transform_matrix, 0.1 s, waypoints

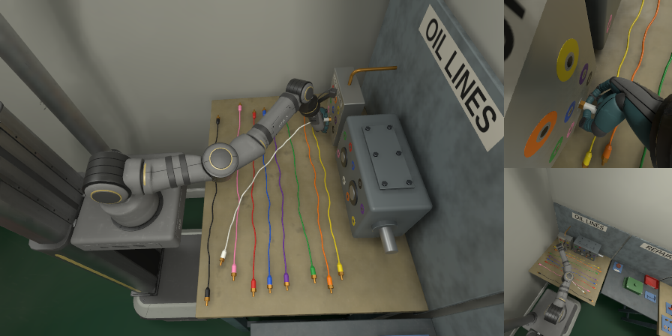R 649 319 45, 55 64 -54, -1 -64 -77, 3, tips 11 29 89, 16 50 92, 6 38 52. Base. Camera 430 -354 810, -5 54 -84, 100 -1 -7
matrix: 0.832 -0.014 0.555 0.649 -0.435 -0.637 0.637 0.319 0.345 -0.771 -0.536 0.045; gripper: 0.003; thumb: 0.011 0.029 0.089; index: 0.016 0.050 0.092; middle: 0.006 0.038 0.052
base: 0.000 0.000 0.000

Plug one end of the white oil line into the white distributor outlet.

matrix: 0.834 -0.013 0.551 0.644 -0.432 -0.636 0.639 0.317 0.342 -0.771 -0.536 0.047; thumb: 0.012 0.028 0.089; index: 0.015 0.051 0.091; middle: 0.006 0.037 0.053
base: 0.000 0.000 -0.001
